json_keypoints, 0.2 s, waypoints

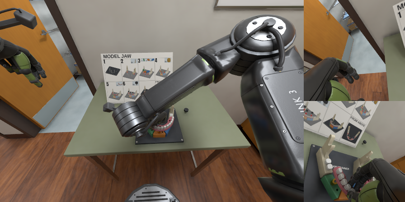R 355 -17 969, 3 -9 -100, 86 -50 7, 3, tips 14 37 124, 23 57 124, 5 54 125, -10 43 56, -22 41 51. L 434 370 1156, 1 1 -100, -86 -50 -2, 40, tips 15 -19 125, 24 -74 126, 6 -74 125, -10 -40 66, -22 -39 59. Base. Head -3 44. Camera 104 -2 1355, 72 -3 -70, -5 -100 0
{"right": {"points": [351.5, -5.8, 1088.4, 344.9, -10.8, 968.1, 364.7, -22.2, 969.7], "thumb": [14.3, 37.2, 123.9], "index": [23.2, 56.6, 124.3], "middle": [5.2, 53.6, 125.3], "ring": [-10.3, 43.0, 55.7], "little": [-21.8, 41.4, 51.1]}, "left": {"points": [432.2, 369.0, 1276.1, 408.1, 355.1, 1155.6, 459.8, 385.1, 1156.6], "thumb": [15.1, -19.4, 124.6], "index": [24.1, -74.2, 125.6], "middle": [6.4, -74.3, 125.0], "ring": [-9.9, -40.1, 66.0], "little": [-21.6, -39.5, 59.3]}, "base": [0.0, 0.0, 0.000], "head": [-0.046, 0.771]}

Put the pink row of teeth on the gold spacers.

{"right": {"points": [348.1, -0.7, 1082.9, 345.1, -12.2, 963.1, 362.8, -21.2, 965.2], "thumb": [13.4, 55.3, 116.8], "index": [22.5, 51.2, 122.1], "middle": [5.2, 41.6, 119.3], "ring": [-10.7, 42.6, 55.9], "little": [-21.2, 40.8, 51.9]}, "left": {"points": [431.7, 370.1, 1275.8, 407.5, 356.1, 1155.3, 459.3, 386.2, 1156.4], "thumb": [15.3, -19.2, 124.6], "index": [24.0, -74.6, 125.5], "middle": [6.3, -75.0, 125.8], "ring": [-9.9, -40.5, 65.8], "little": [-21.6, -39.6, 59.1]}}
